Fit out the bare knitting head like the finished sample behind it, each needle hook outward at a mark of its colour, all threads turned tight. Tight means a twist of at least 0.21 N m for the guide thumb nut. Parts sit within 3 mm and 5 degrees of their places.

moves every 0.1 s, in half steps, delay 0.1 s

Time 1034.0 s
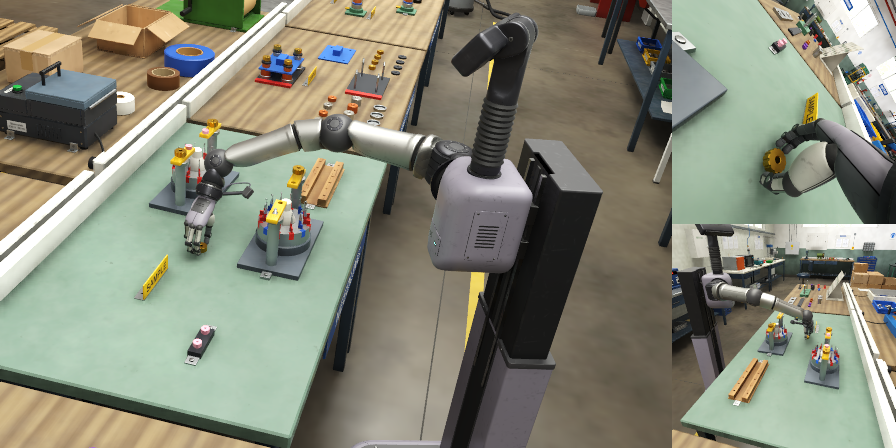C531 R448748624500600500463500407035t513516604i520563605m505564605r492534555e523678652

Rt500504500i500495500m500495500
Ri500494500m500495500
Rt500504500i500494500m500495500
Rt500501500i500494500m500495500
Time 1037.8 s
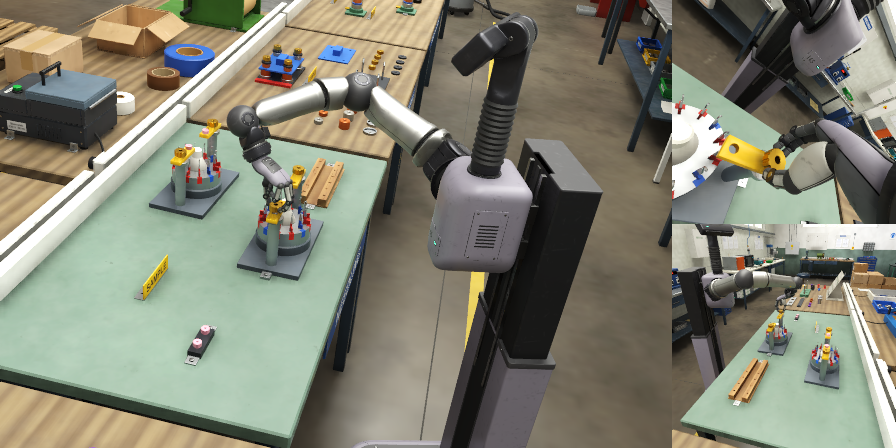C531 R492709614499600501585501448023t513520604i520556605m505556605r491536547e533654660

hold
Re497516506
Re497528512
Re496534514
hold
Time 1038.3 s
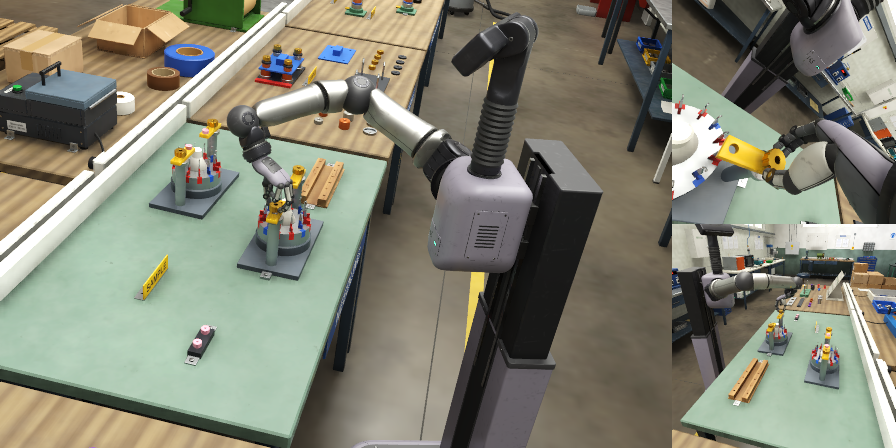C531 R492709614499600500585501448023t513520604i520556605m505556605r491536547e532657660

Re499518506
hold
hold
hold
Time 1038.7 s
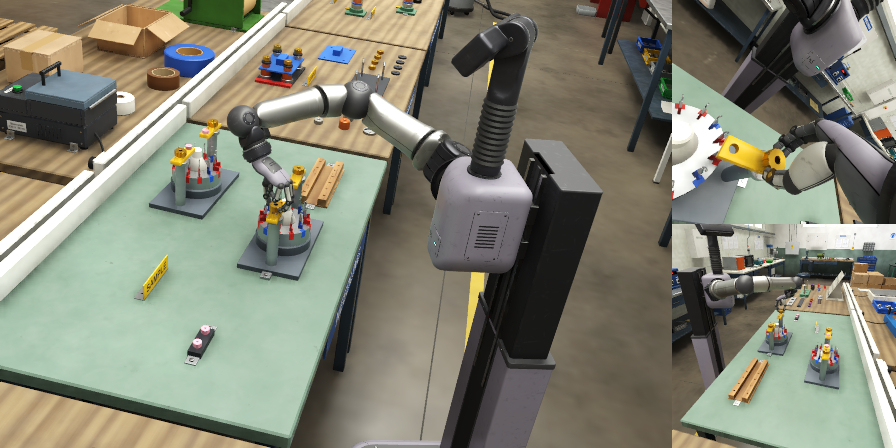C531 R492709614499600500585501448023t513520604i520556605m505556605r491536547e532660662

R500498498500506500500
R500498498498516498500t502519495i498490498m500492497r500500501
R500498498498538500500t503528490i498486496m499488495
R500498498500562500500m499487494
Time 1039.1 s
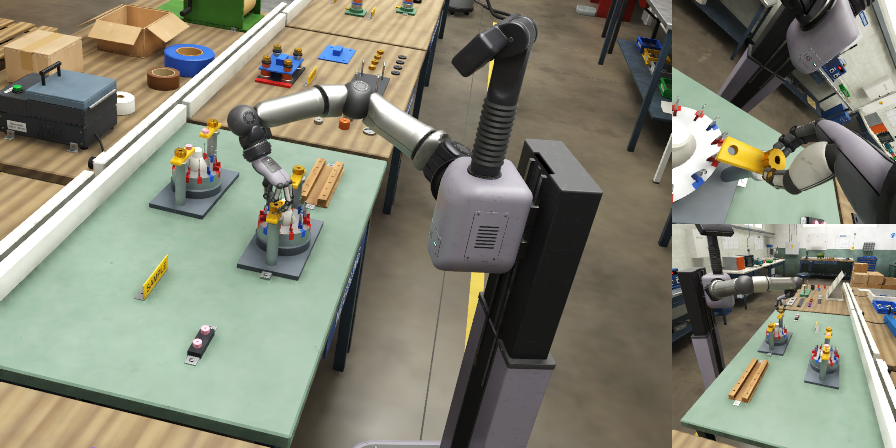C531 R492709614500600500583500444023t513520604i520556605m505556605r491536547e532661662

R502498500500588500500t503529489i498485495r500501500
R502498500500608500500
R502498500500618500500m500487495
R502498498500622500500e577510563
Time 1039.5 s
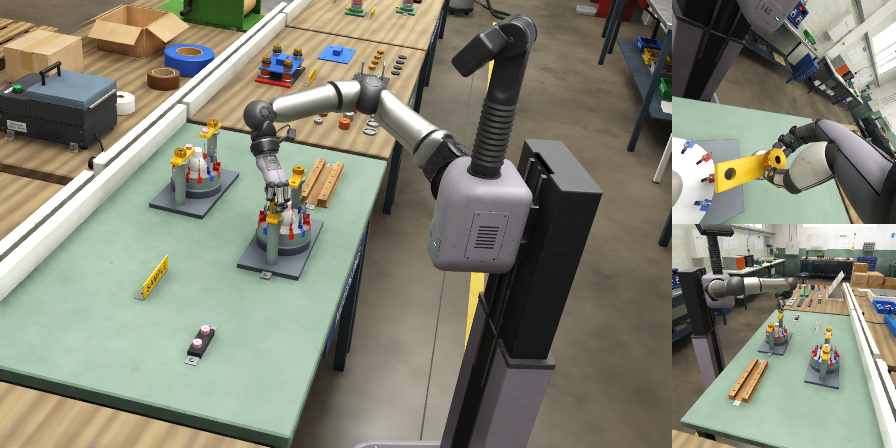C531 R491709614500600501538501407022t512522604i521556606m505556605r491536547e540660671

R500498498500622500500
R500498498500620502500
R502498498500618502500
R502498498498614502500e544498521
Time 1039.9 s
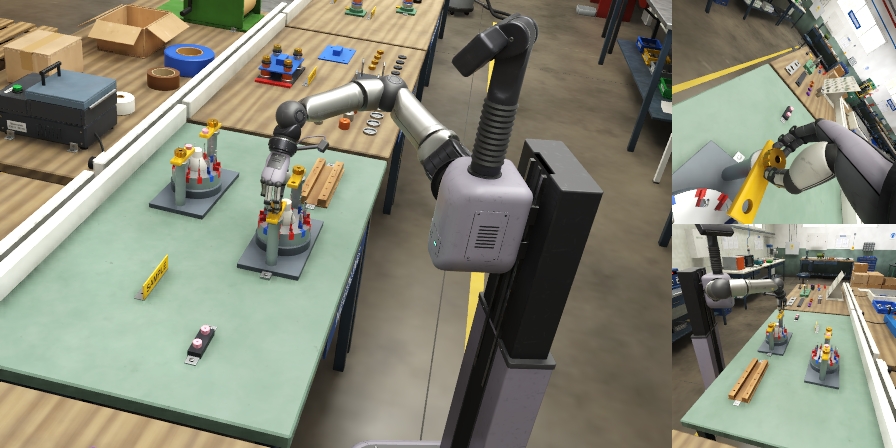C531 R492709614500600501463501407022t512522604i521556606m505556605r491536547e554661681

R502498498498612500500t505528490i497484495m499486494
R500498498500610500500
R500498498502614500500e484462480
R502498498502618502500
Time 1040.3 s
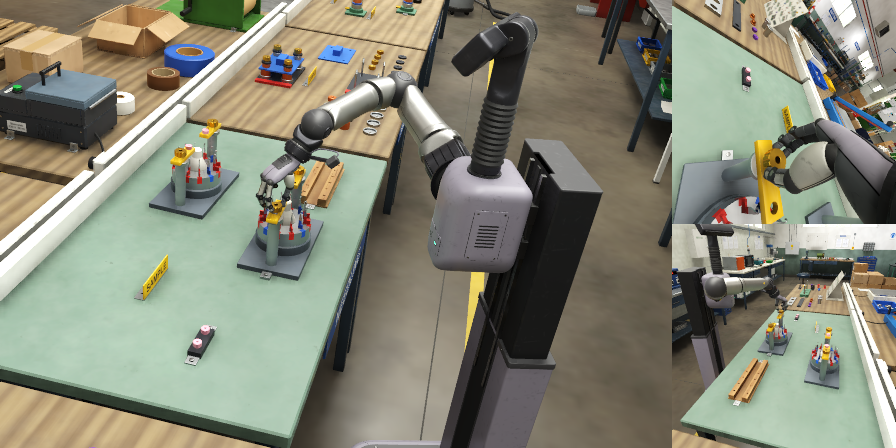C531 R492709614501600500412501453022t512522604i521556606m504556605r491536547e559659683

R500498498502622502500
R500498500502622502500
R500498500502624500500e431434412
R500498500502624500500
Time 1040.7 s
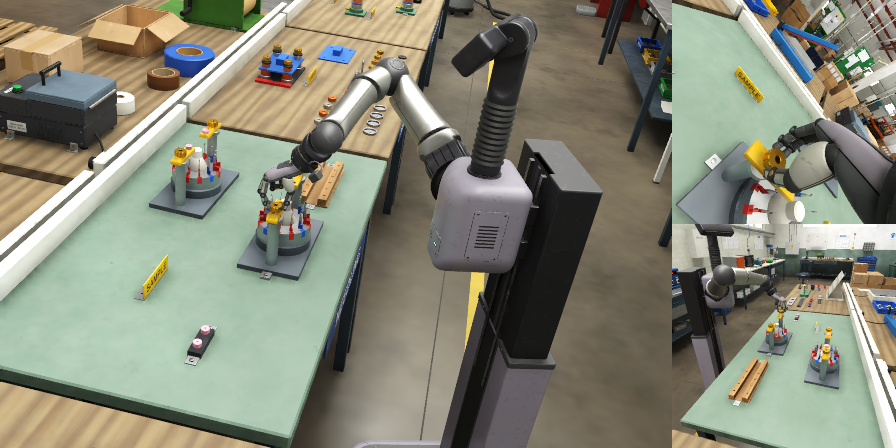C531 R491709614501600499404501527022t512522605i521556606m504556605r491536547e552648674

R500498498502624500500
R502498498502622500500t505528489e440476407
R502498498502594500500
R502498498502552500500
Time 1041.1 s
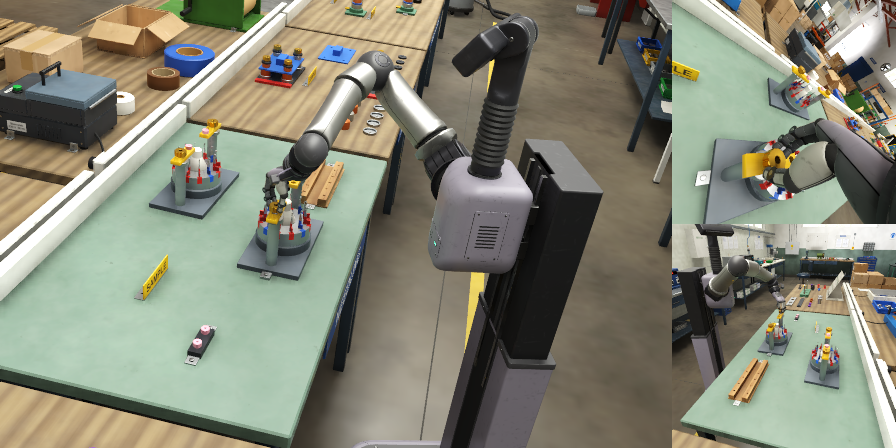C531 R491709614500600499450501587022t513521605i521555606m504556605r491536547e540640657

hold
hold
hold
Rt503521493i497488496m500491496
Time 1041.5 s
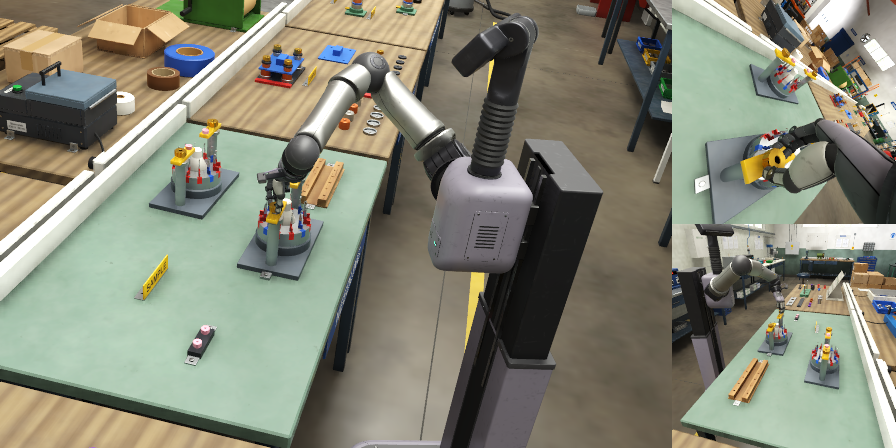C531 R492709614500600500463500593022t514521605i521555606m504556605r491536547e537640652

Rt501506499i499497499m500497499
R502498498500498500500t500499500i500501500m500501500
R502498498500490500500t500498500i501502500m500502500
R500498498500454500500t500497500i500503500m500503500
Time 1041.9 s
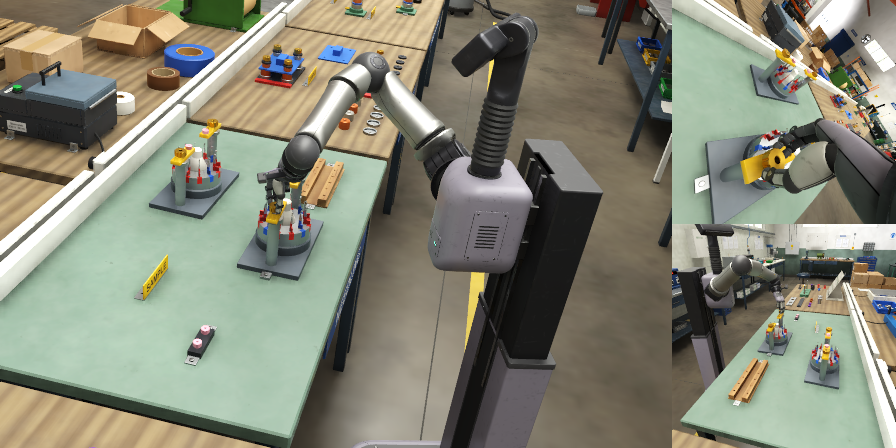C531 R492709614500600500462500592025t514519605i521557606m504557605r491536547e537640653

R500498498500416500500t500496500i500505500m500504500e535512560
R502498498500390500500t499495500i499506500m500507500r500499504
R504498498500382502500t499497500m501504500r501498505
R502498498500380502500i499502499r501498506e566552596
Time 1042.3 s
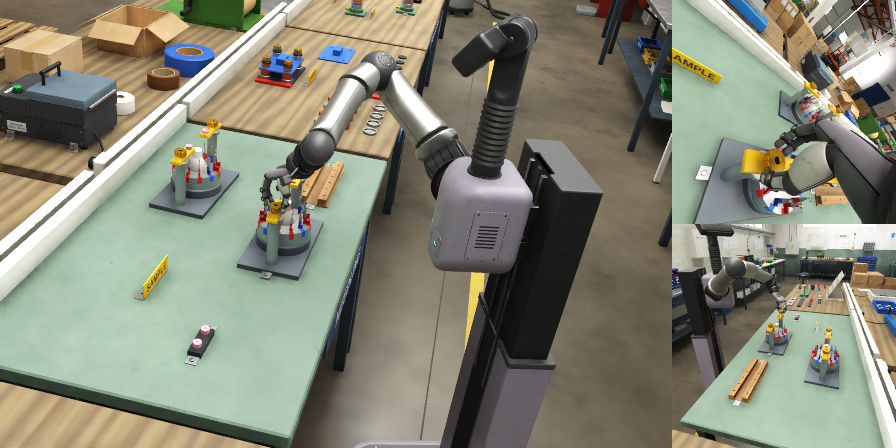C531 R491709614501600500427501568033t513516605i521562606m504561605r491536548e542641661

R502498496500380500500t500501499r500499504
R500500498500380500500t500501500r500499503
R500500498500382500500
R500498498500384502500e541562545
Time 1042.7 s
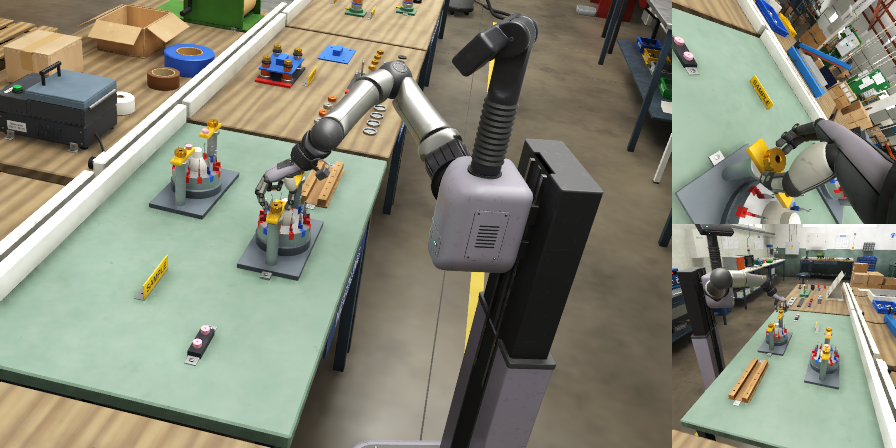C531 R492709614501600500401501490036t513515604i520564605m505563605r492534554e554651678

R500498498500388502500i500499500r500500501
R500498498500390502500
R498498500500390502500
R498498498500388502500
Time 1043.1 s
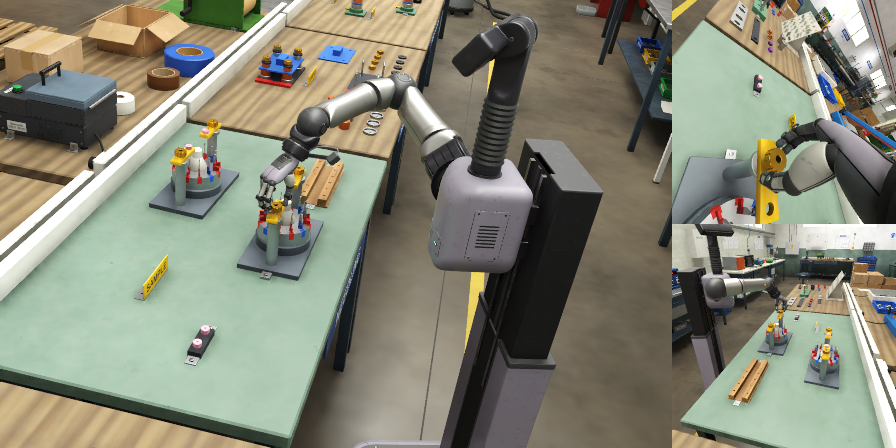C531 R492709614501600500431501428035t513515605i520563605m505563605r492534555e559660684

R500498498500384502500
R500498496500380502500e438502465
R500498496498378500500
R503498494498378500500
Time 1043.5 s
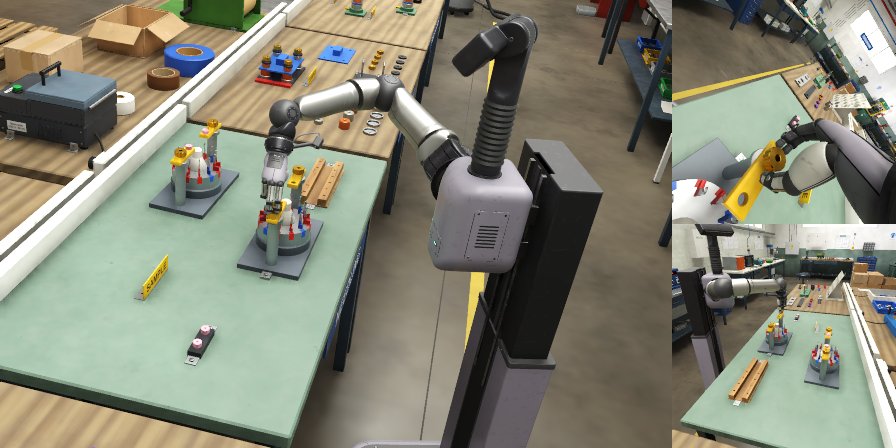C531 R491709614500600501497501400035t513515605i520563605m505563605r492534555e552661680

R503498494498380500500
R502498496500380500500
R502500498500380500500
R500500498500380500500e440504427
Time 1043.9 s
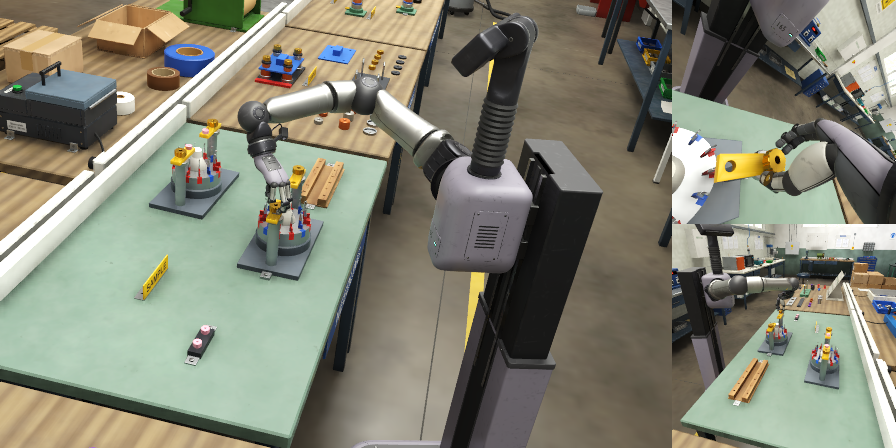C531 R491709614500600500567500426035t513515605i520563605m505563605r492534555e538660668

R502500498500382500500
R502498498500408500500
R502496498500448500500
hold
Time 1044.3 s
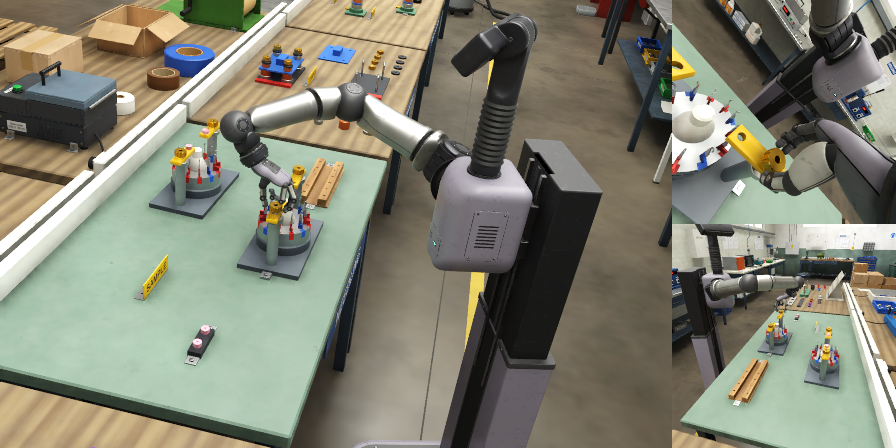C531 R491709614500600500598500482035t513515605i520563605m505563605r492534555e529660656

hold
hold
Rt500502499e500490496
Rt500506499i500496500m500495500
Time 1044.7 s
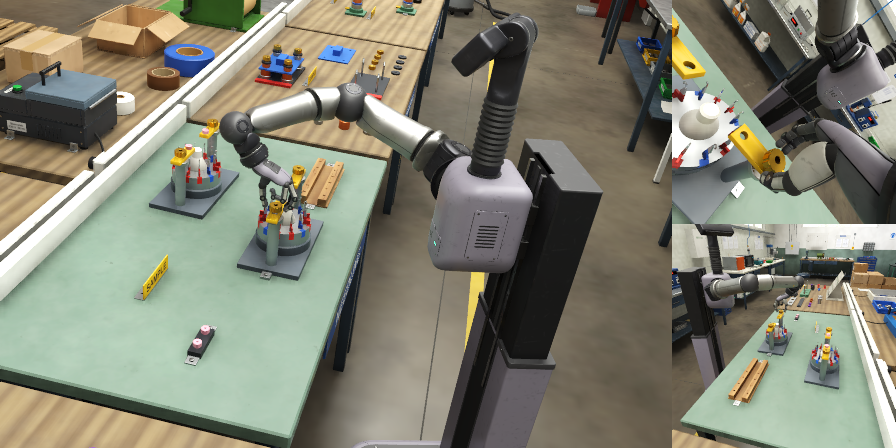C531 R491709614500600500599500486035t513515605i520563605m505563605r492534555e528660655

Rt500505500
Ri500496500m500495500e502488496
R502500498500504500500t499498500i500496500m500495500
R502498496500510500500i500496500m500498500
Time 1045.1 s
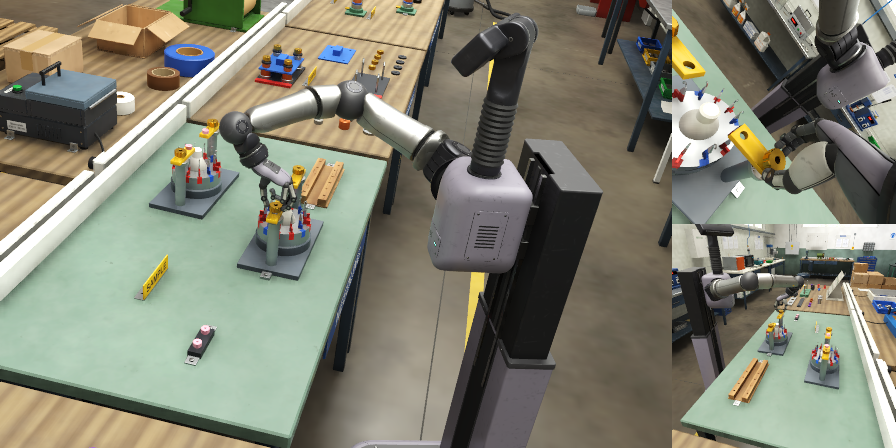C531 R491709614500600500599500486027t513520605i520559605m505559605r492534555e528658654

R502498498500524500500t500501500i500501500m500499500
R500500498502558502500t501513498i499497499m500496498r500500499
R500500498502592502500t502521495i499493498m500491497r500500497
R502498498500612500500t502518495m500492497
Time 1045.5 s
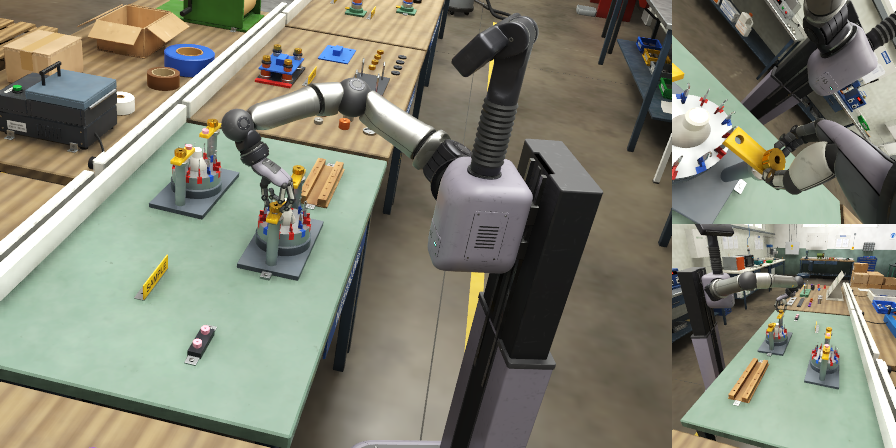C531 R491709614500600500593501463025t512521604i520558605m505558605r492534555e530657656

R502498498498620500500t502518495i499491498m499490497
R502498498498622500500t502519494i499490498m499490496r500500498
R502498498500622500500t503522492i498489497m499488495r500500498
R502498498500622500500t503523492r500500498
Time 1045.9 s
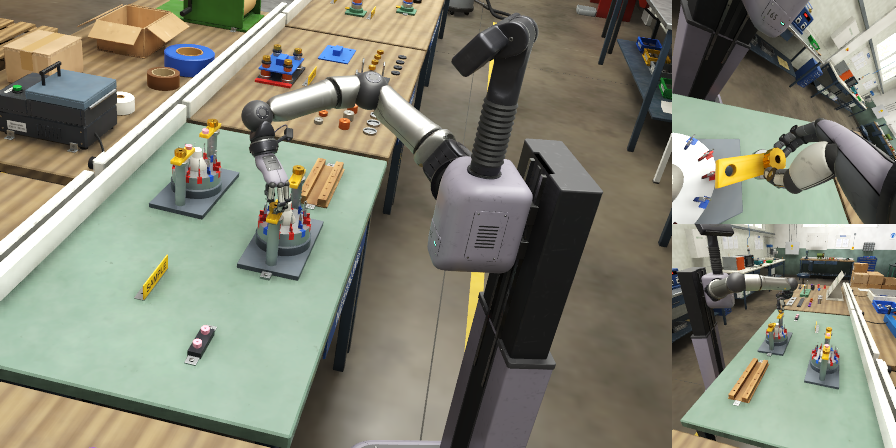C531 R491709614500600500542501409023t512522604i520557605m505557605r492534552e540656669

R502498498500620500500t504525491i498488496m500487495r500500498e578504557
R500498498498620500500i498487496r500500498e571508548
R500498498498618500500r500501498
R500498498498612502500t504525490r500501498
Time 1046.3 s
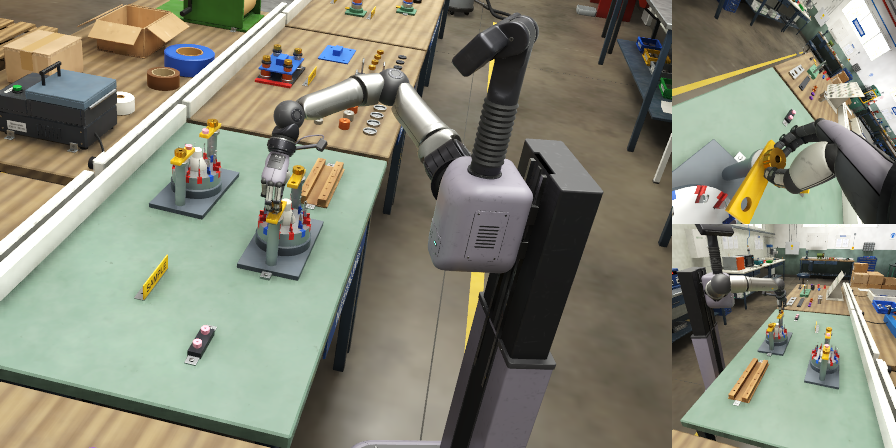C531 R492709614500600501468501405022t512522604i520557605m505557605r492534549e554657680

R500498496500606502500e534466502
R500498496500602500500e517460490
R500498498500602500500i499487496r500501499e500470486
R500498498500604500500e483466476
